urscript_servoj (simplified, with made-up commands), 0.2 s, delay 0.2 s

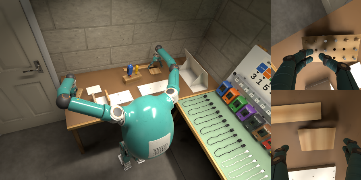R joints 92 65 -62 48 87 -99 102, 593 -452 67, -11 -2 -99, -13 -99 3, 126, tips 0 -81 142, 12 80 143, -12 80 144. L joints 128 92 -121 96 -74 72 -13, 476 449 74, -2 7 -100, 82 -57 -5, 14, tips 0 16 145, 12 -15 147, -12 -15 147. Torso joints 432. Base. Camera -438 450 1234, 53 -36 -77, -43 -89 12
right: servoj([1.6016, 1.1260, -1.0741, 0.8429, 1.5136, -1.7264, 1.7744])
right: rq_move(0)
right: set_thumb([0.000, -0.081, 0.142])
right: set_index([0.012, 0.080, 0.143])
right: set_middle([-0.012, 0.080, 0.144])
left: servoj([2.2268, 1.6026, -2.1162, 1.6763, -1.2948, 1.2626, -0.2300])
left: rq_move(227)
left: set_thumb([0.000, 0.016, 0.145])
left: set_index([0.012, -0.015, 0.147])
left: set_middle([-0.012, -0.015, 0.147])
set_torso([0.432])
set_base([0.000, 0.000, 0.0000])

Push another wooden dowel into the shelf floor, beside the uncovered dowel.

right: set_thumb([0.000, -0.082, 0.142])
left: servoj([2.1842, 1.5891, -2.1208, 1.6827, -1.3065, 1.2137, -0.2179])
left: set_thumb([0.000, 0.017, 0.146])
left: set_index([0.012, -0.015, 0.146])
